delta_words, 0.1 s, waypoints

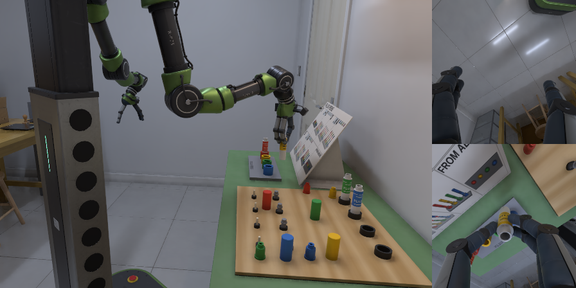R 263 276 1110, -1 100 -2, -66 -2 -76, 16, tips 0 -17 145, 12 15 146, -12 17 146. L -491 335 1744, 0 100 0, -70 0 -71, 126, tips 0 75 145, 12 -74 147, -12 -74 147. Base. Camera 433, 1 26 97, 100 -2 0

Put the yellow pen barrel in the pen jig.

R left 26 away 92 ccw 5 close 14t500509497i500493497m500493498 L tipaway 0 B500500500
